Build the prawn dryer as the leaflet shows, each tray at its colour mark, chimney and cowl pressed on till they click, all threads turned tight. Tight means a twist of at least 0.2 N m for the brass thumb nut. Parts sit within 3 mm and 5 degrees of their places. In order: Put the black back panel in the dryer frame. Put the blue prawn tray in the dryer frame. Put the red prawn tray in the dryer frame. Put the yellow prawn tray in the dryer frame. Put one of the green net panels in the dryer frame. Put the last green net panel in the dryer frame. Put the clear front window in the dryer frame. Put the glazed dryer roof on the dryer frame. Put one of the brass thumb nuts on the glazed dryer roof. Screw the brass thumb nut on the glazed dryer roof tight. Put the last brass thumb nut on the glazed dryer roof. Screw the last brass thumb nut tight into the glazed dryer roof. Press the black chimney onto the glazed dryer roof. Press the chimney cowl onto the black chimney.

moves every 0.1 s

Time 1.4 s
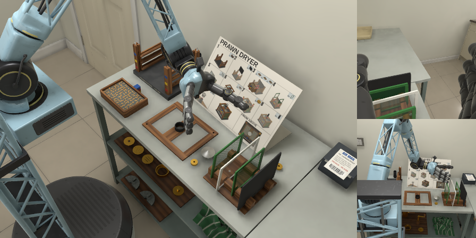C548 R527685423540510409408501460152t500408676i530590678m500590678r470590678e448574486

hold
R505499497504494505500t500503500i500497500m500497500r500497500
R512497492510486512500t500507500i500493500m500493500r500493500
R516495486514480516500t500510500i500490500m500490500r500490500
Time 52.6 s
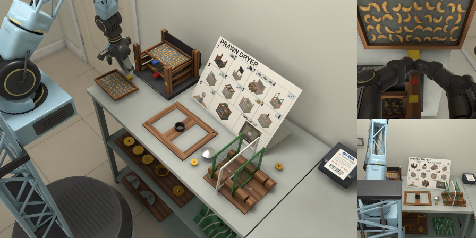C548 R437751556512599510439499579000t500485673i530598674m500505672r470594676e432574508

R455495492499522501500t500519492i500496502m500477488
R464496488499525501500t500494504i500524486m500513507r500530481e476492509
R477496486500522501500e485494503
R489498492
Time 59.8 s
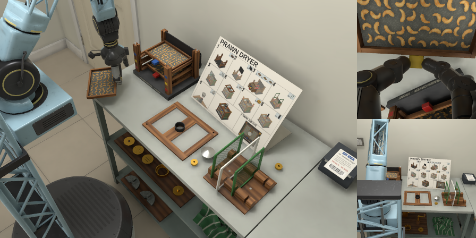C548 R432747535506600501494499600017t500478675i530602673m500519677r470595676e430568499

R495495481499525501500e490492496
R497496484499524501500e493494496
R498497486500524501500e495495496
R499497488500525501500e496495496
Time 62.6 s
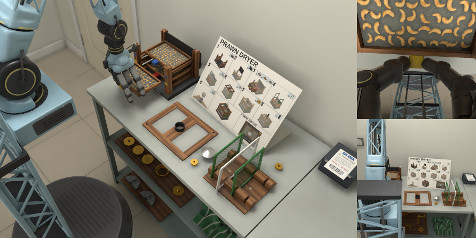C548 R439740518500600501569501427017t500478675i530602673m500519677r470595676e419559494

hold
hold
R505499505501500499500e503501499
R511499511e504502501
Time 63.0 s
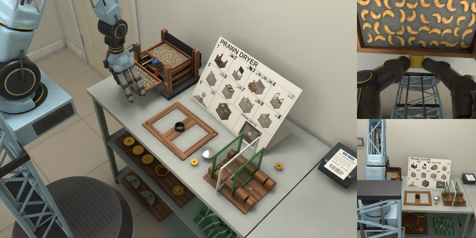C548 R440740520501600502568501427017t500478675i530602673m500519677r470595676e420560494

R518501517e507505504
R522502520500500499500e509508506
R526502523e511509507
R528502525t500520492i500497502m500471486r500499500e512510508
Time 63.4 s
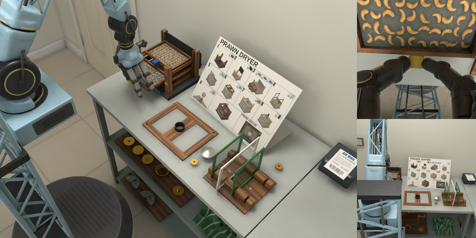C548 R449741528502600502568500427017t500478675i530602673m500519677r470595676e423562496

R527503524500502500500t500507498i500499501m500490497r500499500e511511509
R523502521501504499500t500499500i500499500m500500501r500501500
R517501515503508496500t500500499i500499500m500499500r500501500
R512500511506511493500t500501499m500499499
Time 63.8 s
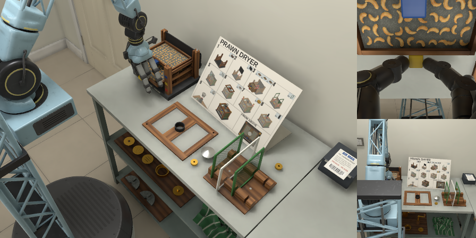C548 R458742536505600504562500421021t500476675i530601673m500520678r470596676e426566500

R508502508507513490500t500501500i500501500m500499499
R506502505508513488500t500499500m500500499
R504503504507512487500t500496500m500503499
R503502504507511487500t500492500i500510493m500509500r500514492
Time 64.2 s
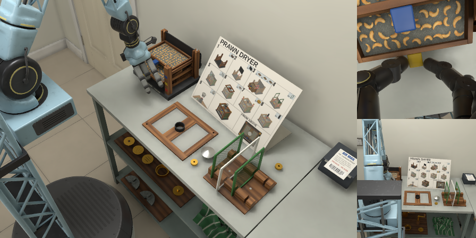C548 R461743539521597512547501412025t500474675i530603673m500522677r470596676e418566507

R503503505506510487500t500491500i500516489m500510500r500521487e467508534
R504504506506509486500t500491501i500517488m500506501r500520487e468511535
R505504507505509484500t500496501i500513490r500515489e466516538
R506504508505509483500t500499500i500507494r500510492e464520541
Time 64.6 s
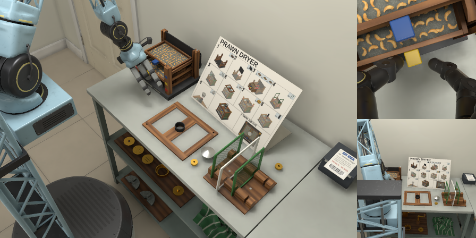C548 R463744541541590516535501406040t500466676i530621660m500530678r470618662e406570520

R508503511505509483500t500501500i500505496r500508494e462524542
R511503513505508483500t500502500e462528542
R509502510503506487500
R504501505
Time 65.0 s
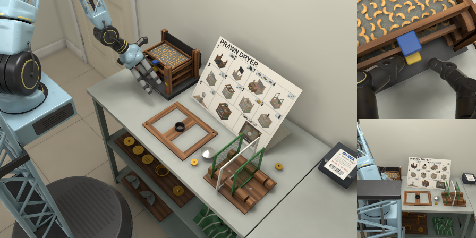C548 R467745546559579516526501403038t500468676i530625657m500530678r470625657e393579535

hold
R501500499500500499500
hold
hold
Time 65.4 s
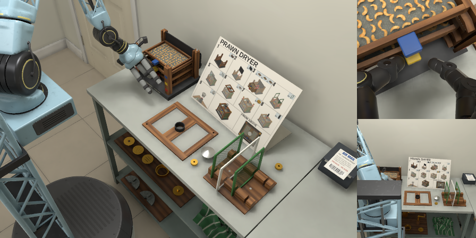C548 R468745546560579516526500403038t500468676i530625657m500530678r470625657e391580536

R501500501
R503500502
R504500503
R504500504
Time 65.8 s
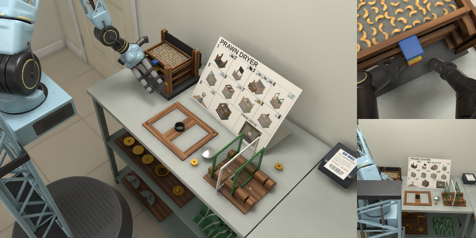C548 R469745547560579516526500403037t500469676i530625657m500530678r470625657e392580536

R504500504
R500500500
Rt500497501
Rt500496501
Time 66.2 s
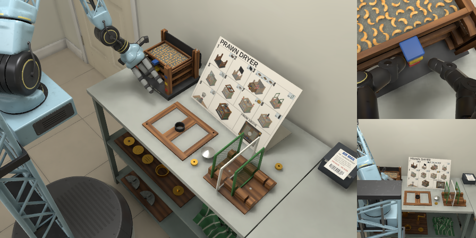C548 R469745547560579516526500404037t500470676i530625657m500530678r470625657e392580536

hold
hold
hold
R488498491
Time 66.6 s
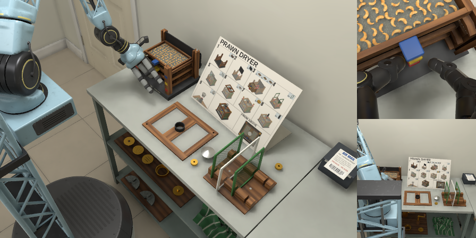C548 R469745547560578516526500403038t500469676i530625657m500530678r470625657e392580536

R478496480
R484495470t500499500
R498497467t500501500
R505500477t500501500
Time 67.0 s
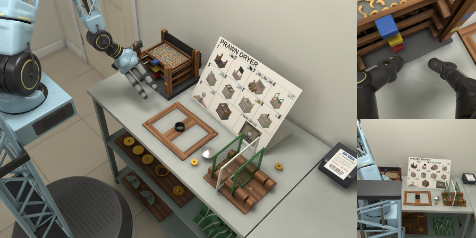C548 R464743535560578516526500403039t500468676i530625657m500530678r470625657e394577533

hold
hold
hold
hold
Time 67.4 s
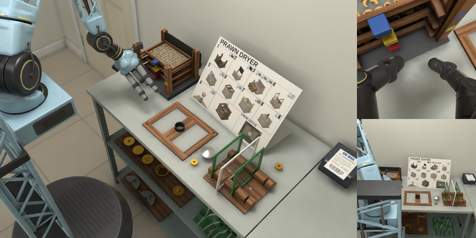C548 R464743534560578516526500403038t500468676i530625657m500530678r470624657e396577532

hold
Rt500497501i500499501m500503501r500499501
Rt500483505i500491507m500517504r500491507
Rt500460506i500481514m500536505r500483513
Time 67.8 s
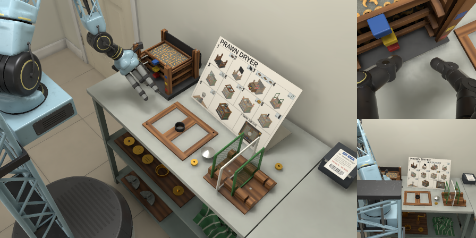C548 R464743534560579516526500403055t500461679i530620661m500539681r470620661e396577532

Rt500445500i500471518m500552500r500473517
Rt500453495i500475514m500541497r500475514
Rt500471493i500483508m500525495r500481509
Rt500486495m500513496
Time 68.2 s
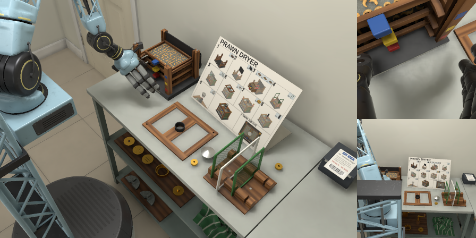C548 R464743534560579516526500403151t500411677i530593677m500585680r470593677e396577532

Rt500494498m500507498
Rt500497499i500499501
R501490499499499501500t500503500i500495501m500496500r500496501e491492494
R503474497498496503500t500507499i500492500m500491500r500492500e486474475
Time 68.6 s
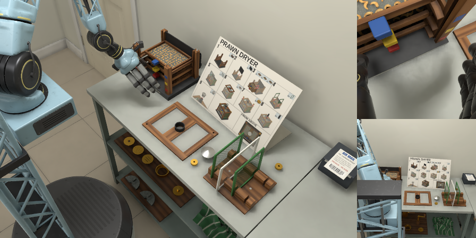C548 R464741534559579516527500404152t500410677i530588678m500588678r470589678e394576531

R503461496496494505500t500510500i500489500m500489500r500490500
R506457492496493506500t500510499i500490499m500490499r500489499
R511457487495492506500t500509500i500490500m500490500r500490500
R515459481495492506500t500508500i500489500m500489500r500490500
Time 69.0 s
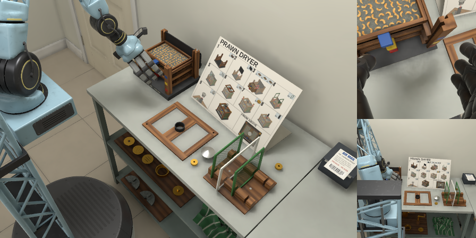C548 R467723530551585517538496407130t500421676i530575678m500574678r470575678e391559511

R517470478496494505500t500507500i500489500m500489500r500489500
R518484477498496503500t500507500i500489500m500489500r500489500
R518494477498498502500t500507499i500489500m500489500r500488500
R518495477499498502500t500507499i500488500m500488500r500489500
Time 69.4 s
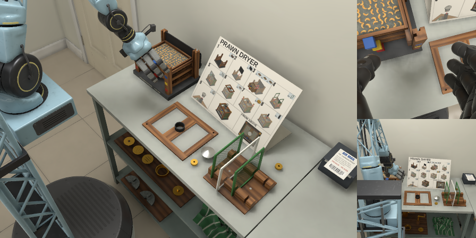C548 R475717520546587517543495410108t500429676i530562678m500561678r470562678e396552494

R517495477499498502500t500508499i500488500m500488500r500488500
R516496478499498502500t500509500i500488500m500488500r500488500
R515497480499498502500t500510500i500488500m500489500r500488500
R514498481t500511500i500488500m500488500r500488500
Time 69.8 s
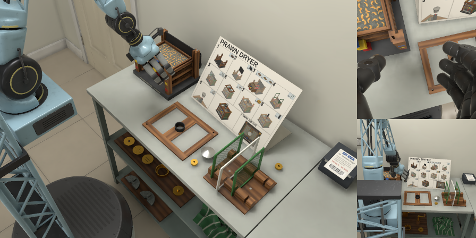C548 R481715512543589517546495411085t500438676i530547678m500547678r470548678e403550484

R515498481499499501500t500511500i500488500m500488500r500488500
R515498481499498501500t500511500i500488500m500488500r500488500
R514498482499498501500t500510500i500488500m500488500r500488500
R513498482500498501500t500511500i500488500m500488500r500488500
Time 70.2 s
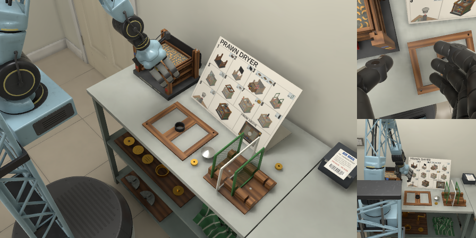C548 R486715505542589517548494412063t500449676i530535678m500535678r470535678e409549476

R512498484500499502500t500511500i500488500m500488500r500488500
R512498483499499502500t500512500i500488500m500488500r500488500
R512498483499498501500t500512500i500488500m500489500r500488500
R512498484t500512500i500495500m500494500r500495500
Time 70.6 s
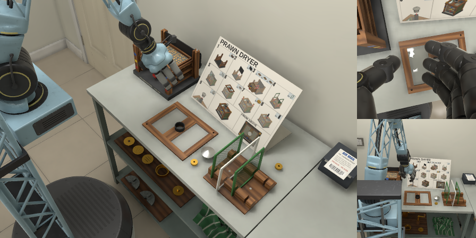C548 R492714497540590517550494414033t500463676i530520678m500519678r470520678e414549467

R512498484500499501500t500512500i500495500m500496500r500495500
R512499484500499501500t500512500
R512499483499498501500t500512500
R512498483499498501500t500504499i500497499m500497499r500497499
